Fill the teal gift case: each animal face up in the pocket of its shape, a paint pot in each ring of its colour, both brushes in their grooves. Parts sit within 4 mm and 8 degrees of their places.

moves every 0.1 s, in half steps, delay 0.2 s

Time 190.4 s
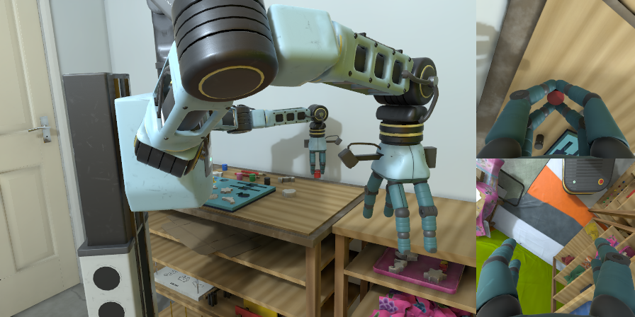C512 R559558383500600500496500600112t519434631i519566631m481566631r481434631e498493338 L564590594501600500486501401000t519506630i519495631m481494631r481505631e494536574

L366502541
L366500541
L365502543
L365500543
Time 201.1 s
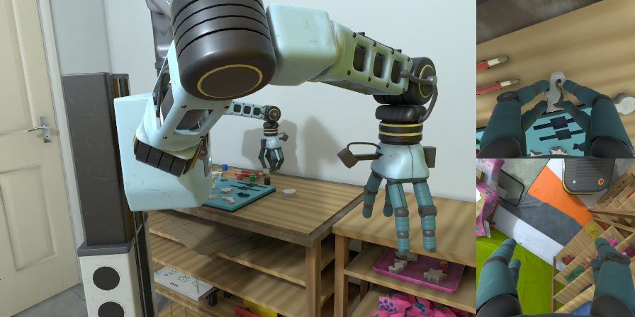C512 R559558383500600500496500600112t519434631i519566631m481566631r481434631e498492338 L524592614500600500573500432018t519517630i519483630m481481631r481520631e462517579

L399504486499416502500
L399502486499416502500
L399502486497416501500
L400502485497416501500
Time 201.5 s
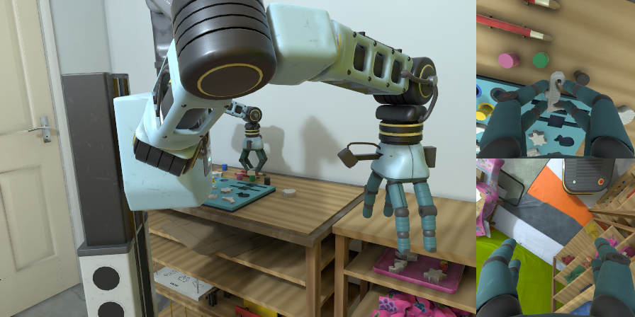C512 R559558383500600500496500600112t519434631i519566631m481566631r481434631e499492338 L507592612500600500596500472018t519517630i519483630m481481631r481520631e448507575

L400502485499416502500
L400500485499416502500e447464458
L401500485499416502500
L401500485499416502500
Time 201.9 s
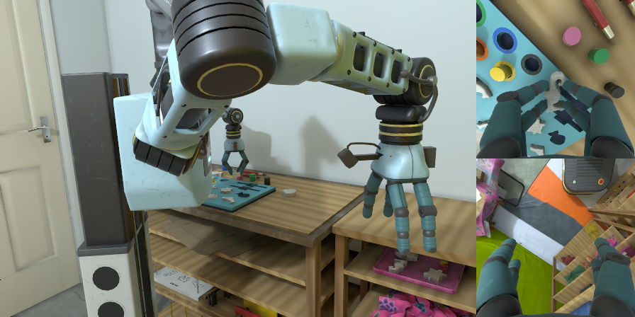C512 R559558383500600500496500600112t519434631i519566631m481566631r481434631e499492339 L488592610500600500597500525018t519517630i519483630m481481631r481520631e438497567

L401502485499418502500
L401502487499418502500
L401500487500418500500
L401500485500418500500
